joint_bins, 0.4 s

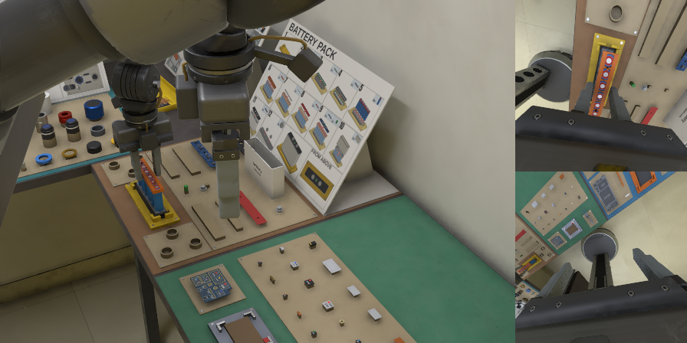R joints 120 18 -95 131 -74 24 -154, 372 -107 458, 0 0 -100, 0 -100 0, 110. L joints 53 80 -111 116 -37 -28 44, 231 486 81, 0 0 -100, 94 35 0, 30. Torso joints 920. Base. Camera 350 -723 868, 8 83 -55, 99 -10 -1

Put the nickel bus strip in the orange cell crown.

128 128 128 128 128 128 128 255 138 134 136 119 113 144 124 69 128 128 128 128
